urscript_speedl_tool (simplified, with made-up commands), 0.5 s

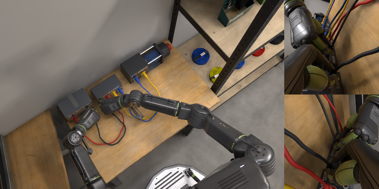R -177 1369 452, -40 79 47, -80 -6 -59, 0, tips 18 41 124, 17 54 125, 7 43 67, -10 40 59, -21 40 54. L -242 1369 405, -20 80 57, -80 21 -56, 0, tips 18 -41 125, 17 -52 125, 6 -44 67, -10 -40 59, -21 -40 53. Base. Camera 1408, 1 94 35, 100 -1 0

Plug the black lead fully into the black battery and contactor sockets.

right: speedl(in_tool([0.018, 0.000, -0.012, 0.00, 0.01, 0.00]), a=5)
right: rq_move(255)
right: set_thumb([0.000, 0.000, 0.000])
right: set_index([0.000, 0.000, 0.000])
right: set_middle([0.000, 0.002, -0.007])
right: set_ring([-0.002, 0.003, -0.003])
right: set_little([-0.001, 0.002, -0.002])
left: speedl(in_tool([0.021, 0.000, -0.012, 0.00, 0.01, 0.00]), a=5)
left: rq_move(255)
left: set_thumb([0.000, 0.000, 0.000])
left: set_index([0.000, 0.000, 0.000])
left: set_middle([0.000, -0.002, -0.004])
left: set_ring([-0.002, -0.002, -0.004])
left: set_little([-0.001, -0.002, -0.002])
set_base([0.002, 0.000, -0.002])
